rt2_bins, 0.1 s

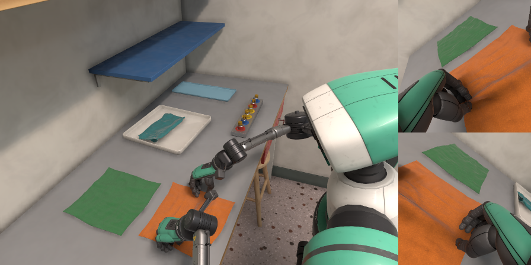R 514 -109 19, 1 11 -99, 100 5 1, 18, tips 15 31 125, 21 63 126, 3 65 127, -13 64 122, -27 66 109. L 515 89 15, 3 -11 -99, -100 8 -4, 2, tips 15 -39 124, 21 -54 125, 4 -57 124, -12 -51 122, -27 -53 109. Base. Camera 213 526 760, 35 -75 -56, -92 -40 -5

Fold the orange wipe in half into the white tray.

0 129 128 130 128 128 128 194 128 127 128 128 129 128 128 129 127 128 129 128 128 129 128 128 128 128 128 128 128 249 128 128 128 128 128 128 128 128 128 128 128 128 128 128 128 128 128 128
